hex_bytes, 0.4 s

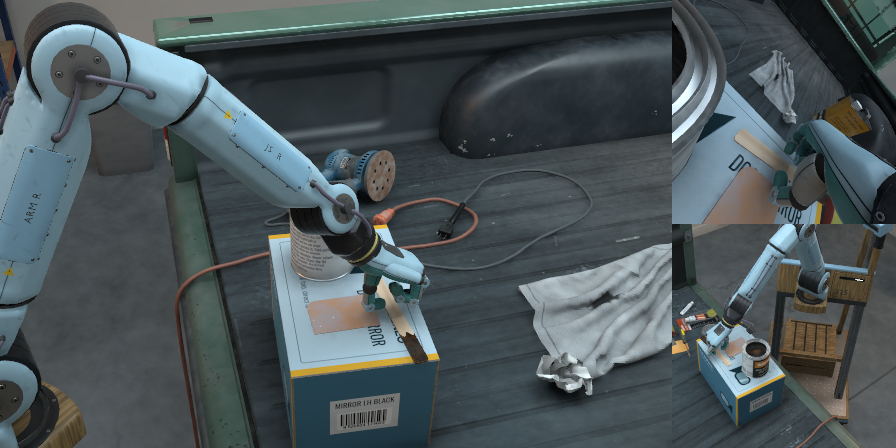R 96 773 874, 3 100 -9, 95 0 31, 15, tips 17 25 105, 17 67 106, 6 43 71, -10 40 63, -21 39 56. Camera 982, 0 57 82, 100 -1 0

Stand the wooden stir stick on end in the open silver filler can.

A0B7FA82F7FB825825CCF8007F180A7F281980980080081480080281C7FC801818
